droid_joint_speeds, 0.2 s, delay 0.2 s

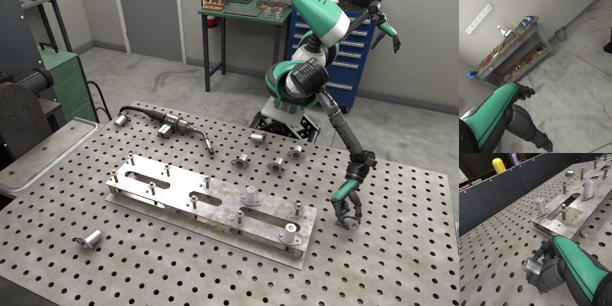R joints -5 130 -28 113 -115 67 29, 363 -648 69, 50 -59 -64, -83 -52 -18, 15, tips 15 25 124, 16 66 125, 7 44 63, -10 43 56, -22 42 51. L joints 5 61 54 120 75 -108 6, 367 469 226, 0 0 -100, -100 0 0, 96, tips 15 12 123, 21 -106 124, 4 -106 125, -13 -107 122, -28 -104 102. Torso joints 211. Base. Camera 254 -1409 916, -30 71 -64, 92 39 0

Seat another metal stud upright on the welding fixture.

[-0.27, -0.08, -0.15, 0.00, -0.91, 0.09, 0.66, 0.99, 0.000, 0.000, 0.000, 0.000, 0.000, 0.000, 0.000, 0.000, 0.000, 0.000, 0.000, 0.000, 0.000, 0.000, 0.000, 0.01, 0.00, 0.01, 0.00, 0.01, -0.01, 0.00, 0.00, 0.000, 0.000, 0.000, 0.000, 0.000, 0.000, 0.000, 0.000, 0.000, 0.000, 0.000, 0.000, 0.000, 0.000, 0.000, -0.003, 0.000, 0.000, 0.00]
